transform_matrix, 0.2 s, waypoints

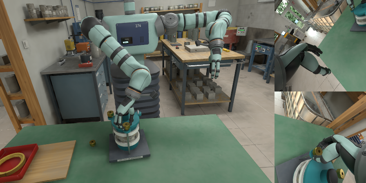R 541 -111 174, 0 0 -100, 48 -88 0, 24, tips 13 20 104, 20 57 105, 5 57 105. L 423 313 301, 0 0 -100, -94 33 0, 56, tips 13 -5 105, 21 -73 106, 6 -73 105. Base. Camera 1098 -128 574, -90 11 -42, 16 99 -7
right matrix: 0.878 0.478 0.002 0.541 0.478 -0.878 -0.002 -0.111 0.001 0.003 -1.000 0.174; gripper: 0.024; thumb: 0.013 0.020 0.104; index: 0.020 0.057 0.105; middle: 0.005 0.057 0.105
left matrix: -0.331 -0.943 -0.001 0.423 -0.943 0.331 0.004 0.313 -0.003 0.002 -1.000 0.301; gripper: 0.056; thumb: 0.013 -0.005 0.105; index: 0.021 -0.073 0.106; middle: 0.006 -0.073 0.105
base: 0.000 0.000 0.000

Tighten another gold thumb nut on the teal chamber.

right matrix: 0.999 0.053 0.000 0.543 0.053 -0.999 -0.004 -0.109 -0.001 0.004 -1.000 0.175; gripper: 0.007; thumb: 0.017 0.045 0.095; index: 0.019 0.046 0.102; middle: 0.005 0.048 0.101
left matrix: -0.332 -0.943 -0.001 0.423 -0.943 0.332 0.003 0.313 -0.003 0.002 -1.000 0.301
